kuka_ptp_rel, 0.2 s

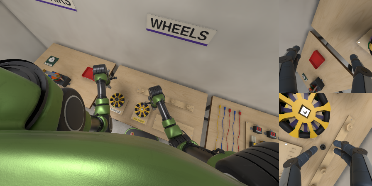R joints -34 2 87 2 -110 5, 410 1 143, 28 16 -95, 82 47 32, 41, tips 0 -30 145, 12 29 146, -12 29 147. L joints 24 0 101 0 -106 0, 489 404 217, 51 23 -83, -75 -34 -56, 126, tips 0 75 145, 12 -74 147, -12 -74 147. Torso joints 832. Base. Camera 90 17 1034, 39 11 -91, 27 -96 0

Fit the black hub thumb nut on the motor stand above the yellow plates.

R: PTP_REL {A1 1.70, A2 3.76, A3 -7.80, A4 -6.16, A5 1.07, A6 -13.87}
R: GRIP(42.3)
L: PTP_REL {A1 -0.01, A2 0.03, A3 -0.05, A4 0.00, A5 0.01, A6 0.01}
